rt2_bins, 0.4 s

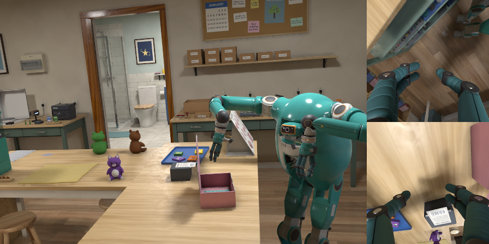R 437 -288 120, 13 -19 -97, 85 53 1, 70, tips 0 -44 146, 12 43 147, -12 43 146. L 369 256 136, 13 0 -99, -99 0 -13, 32, tips 0 25 146, 12 -24 147, -12 -25 147. Base. Camera 1637 1180 732, -55 -81 -21, -81 58 -8

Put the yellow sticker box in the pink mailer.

0 93 61 124 131 128 78 112 128 128 128 128 128 128 128 128 128 128 128 128 128 128 128 189 128 128 128 128 128 128 128 128 128 128 128 128
